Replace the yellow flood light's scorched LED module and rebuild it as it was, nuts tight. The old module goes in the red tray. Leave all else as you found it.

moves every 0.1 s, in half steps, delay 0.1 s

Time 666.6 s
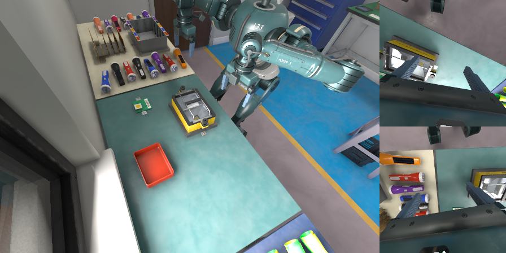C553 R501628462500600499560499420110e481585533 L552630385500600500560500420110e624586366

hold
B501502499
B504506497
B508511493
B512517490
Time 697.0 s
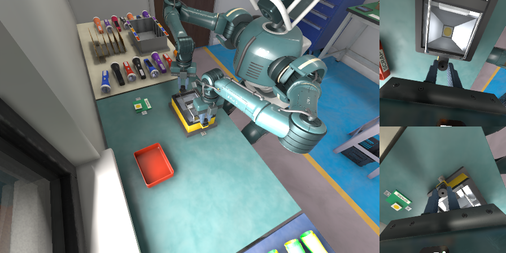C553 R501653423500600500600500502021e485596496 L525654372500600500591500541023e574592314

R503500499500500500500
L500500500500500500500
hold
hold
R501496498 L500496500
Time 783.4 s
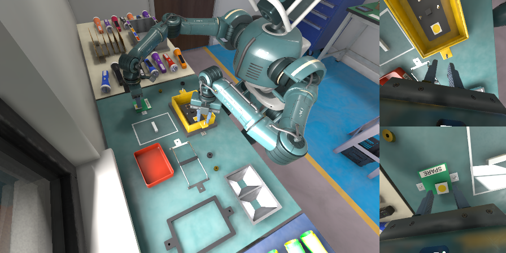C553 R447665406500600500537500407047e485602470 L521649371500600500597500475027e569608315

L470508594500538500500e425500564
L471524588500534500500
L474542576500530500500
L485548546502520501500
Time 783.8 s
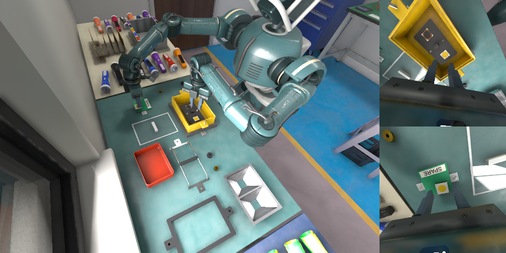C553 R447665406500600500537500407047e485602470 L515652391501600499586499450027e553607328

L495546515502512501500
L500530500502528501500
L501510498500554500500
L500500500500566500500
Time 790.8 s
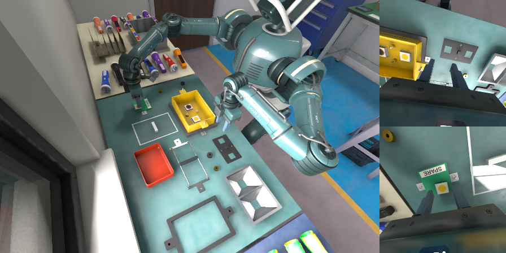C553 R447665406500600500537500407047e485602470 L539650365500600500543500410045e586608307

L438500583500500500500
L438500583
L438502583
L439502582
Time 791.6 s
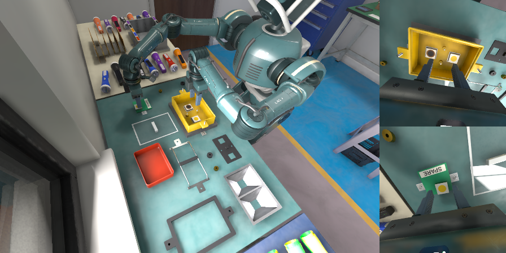C553 R447665406500600500537500407047e485603470 L513651401501600499543499410046e548607335

L483562521
L495550506
L500528500
hold
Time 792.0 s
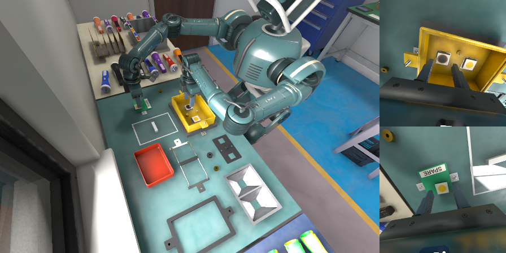C553 R447665406500600500537500407047e485603470 L509663407501600500543499410046e544613341

hold
hold
hold
R496518500500502500500 L500516500
R493534501e499510493 L500532500e504510497
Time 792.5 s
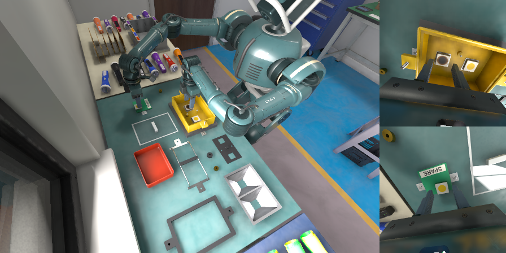C553 R447665406500600500537500407047e485603470 L509664407500600500543500410046e544614341

R493536501 L500536500
R497526501 L501526498
R500518500 L502516501
L500504500
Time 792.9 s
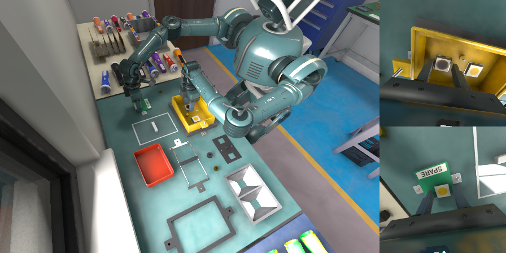C553 R446672406500600500536500407047e485605469 L509671407500600500543500410046e544616341

hold
R500498500500500500482 L500500500500500500483
hold
hold
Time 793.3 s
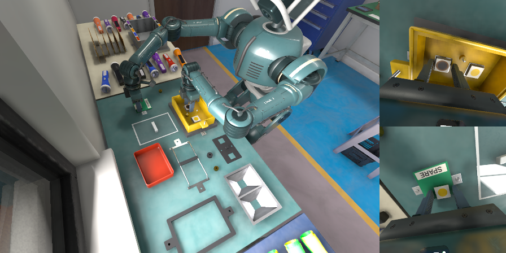C553 R446672406500600500536500407042e485606469 L509671407500600500543500410041e545616341

hold
L500496500
R500500500500500500495 L500478500500500500495
L500454500
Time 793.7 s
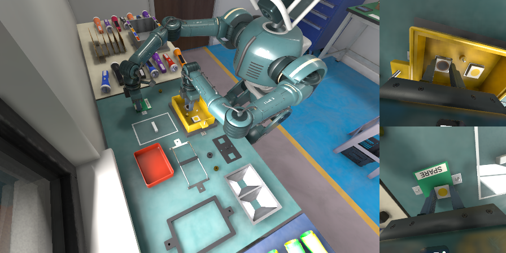C553 R446672406500600500536500407032e485606469 L509671407500600500543500410032e545616341

L500426500
L498410495
L487420467
R500496500 L476444433
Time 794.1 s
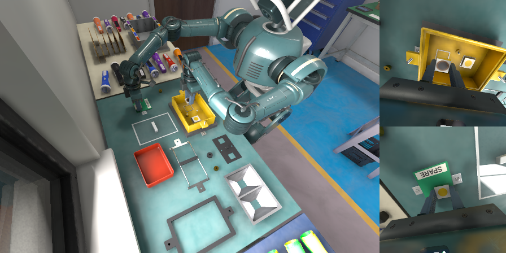C553 R446672406500600500536500407032e485606469 L509657406500600500543500410032e544609340

R500474500 L469470412
R502446501 L466486404e535488455
R511418501 L467496402
R524406500501500498500 L467500402
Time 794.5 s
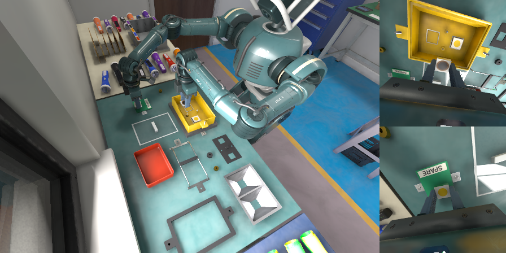C553 R446667406500600500536500407032e485603470 L502649389500600500543500410032e550605332

R551418500 L465500401
R578442500501498498500 L465500401
R598470500500496500500 L464500403
R606490500500496500500 L464500403
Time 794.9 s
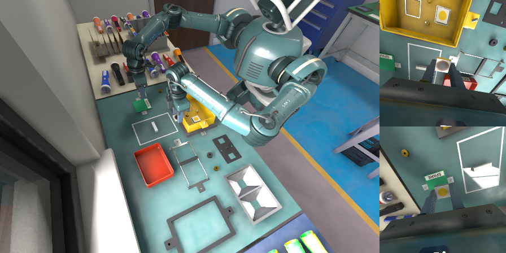C553 R456650406500600500537500407032e485593475 L495649368500600500543500410032e556605326

R608498501501496498500 L465500401
R608500501501496498500e503484512 L468500400
R609502499501496498500e504482506 L467502402
R609504499499496497500 L465508406
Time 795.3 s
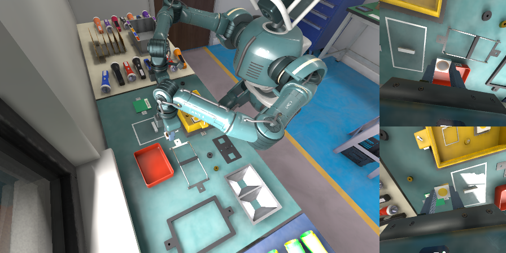C553 R479648406499600500540500408032e485590480 L487649347501600500543500410032e558605324

R607508498499496497500 L469526416
R603520498500496500500 L477546433
R578550500 L486552460
R547574500501498498500 L494546488
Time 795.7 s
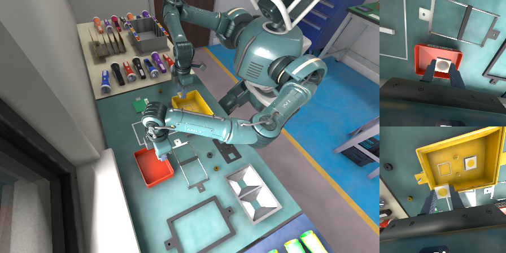C553 R502650406500600500542500409032e486588478 L481654329500600500543500410032e556607326

R520574501e495528487 L497526501
R506556501e497522492 L499510502500498500500e500498500
R500528500
R500508500 L499498502
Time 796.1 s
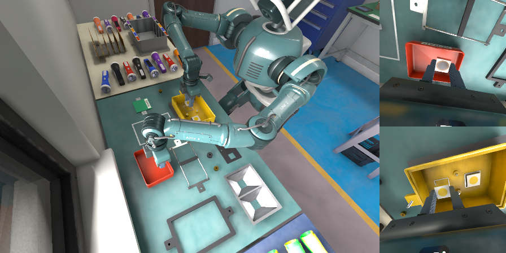C553 R509664406500600500543500410032e485594475 L480661327500600500543500410032e555609326

hold
hold
hold
R500508500
R500516500
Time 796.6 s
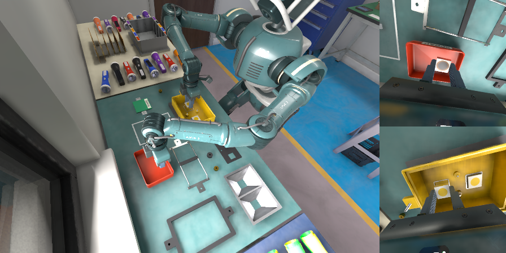C553 R509665406500600500543500410032e485594475 L480660327500600500544500410032e555609326

R500520500
R500518500
R500516500
R500514500
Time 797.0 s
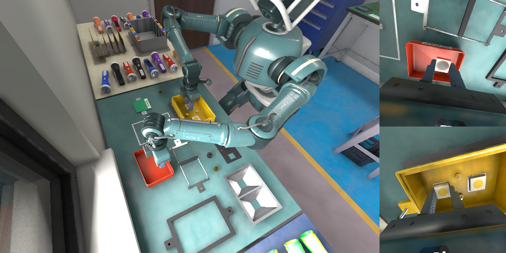C553 R509669406501600500543500410032e485597474 L480660327500600500544500410032e555609326

R500508500
L500504500
L497522501
L497540501
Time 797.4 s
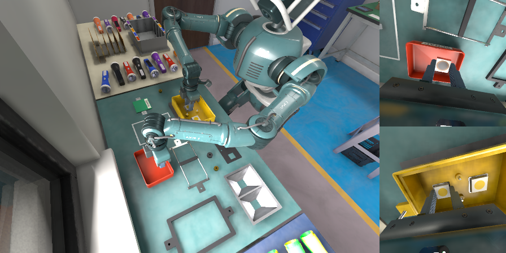C553 R509671406500600500543500410032e485597474 L480661327500600500544500410032e555609326

L497550501
L498548499
L500536500
L500524500
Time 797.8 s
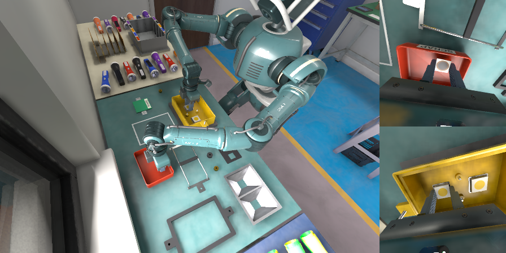C553 R509671406500600500543500410032e485597474 L480671328500600500544500410032e555614327

L500512500
hold
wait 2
R500500500500498500515 L500500500500500500514
hold
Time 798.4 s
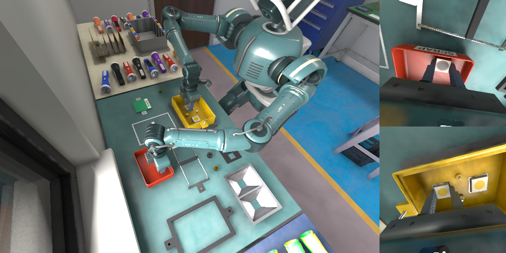C553 R509671406500600500543500410032e485597474 L480673328500600500544500410032e555615327

R500500500500500500500
hold
R500496500 L500498500
R500478500 L500480500
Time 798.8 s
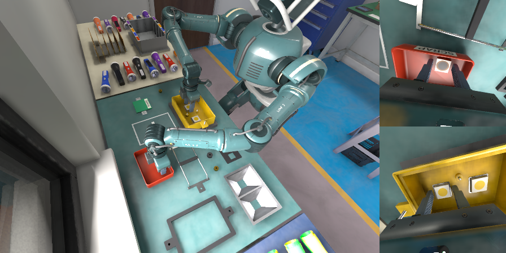C553 R509671406500600500544500410047e485597474 L480673328500600500544500410046e555615327

R500454500 L502458501
R497426501 L517440506
R489410508500494500483 L538434514500500500481e534468465
R466424530500482500500 L565450522e557474450
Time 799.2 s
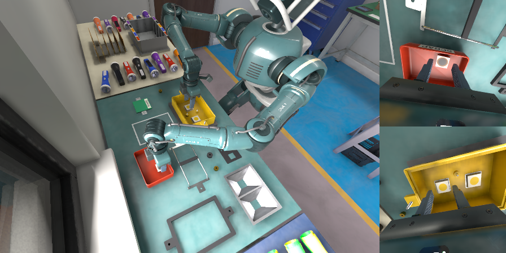C553 R508661407500600500544500410047e485593476 L481666328500600500544500410046e556612325

R440452551501470498500 L587476531
R425478559501462498500e500500573 L599494534
R422492560500460500500 L603500534501502498500
R423500563500462500500 L603502534
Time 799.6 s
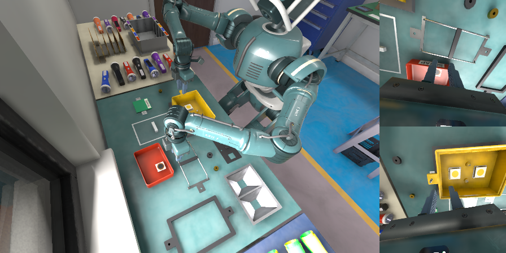C553 R497650416501600500560499420030e486589489 L498658334500600499544500410027e571609314

R425504564502462501500 L601502535
R423506563502460501500 L601502535
R427516560500462500500 L601502535
R438544550500468500500 L601502535
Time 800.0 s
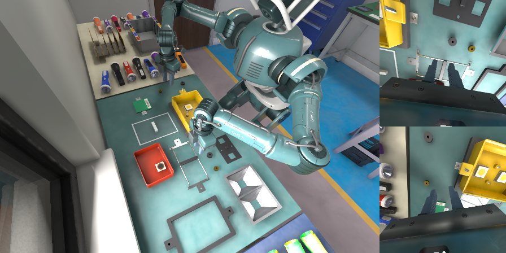C553 R481650429500600500581500441030e487593503 L520658341500600499543499410027e587610307

R453568537502476501500 L601504535
R475570519502486501500e499524506 L597514533
R493554505e499514502 L589524532
R500530500 L561534520
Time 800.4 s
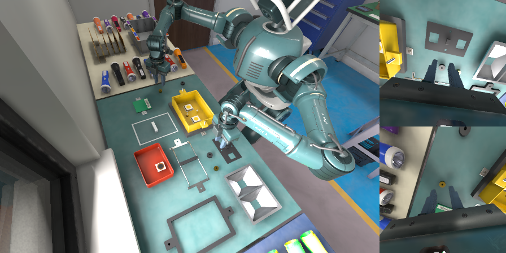C553 R471662437501600500590499456030e488599509 L542659348500600499543499410027e602611304

L531538510
L509526504
L502510501
hold
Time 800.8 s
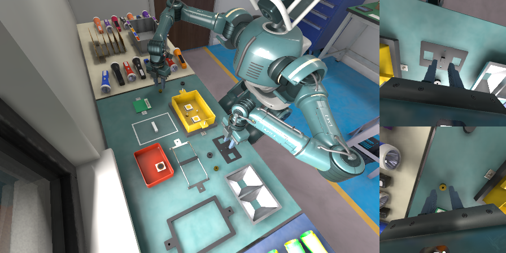C553 R471666437500600500590500457030e488600509 L550666351500600499543499410027e608613304

hold
hold
L500518500
L501534498500502500500e502504501
L501536498
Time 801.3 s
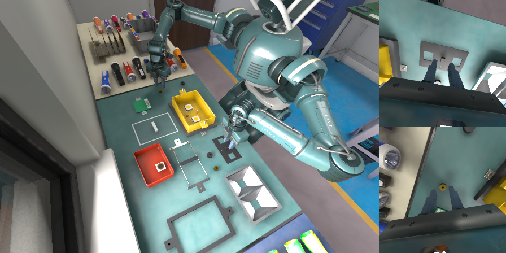C553 R471666437500600500590500457030e488600509 L550667351500600499543499410027e608614304

L498528499
L500516500
hold
hold
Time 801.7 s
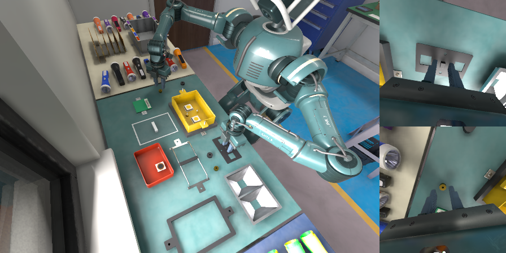C553 R471666437500600500590500457030e488600509 L550674351500600500542499409027e608615304

L500500500500500500473
hold
hold
hold
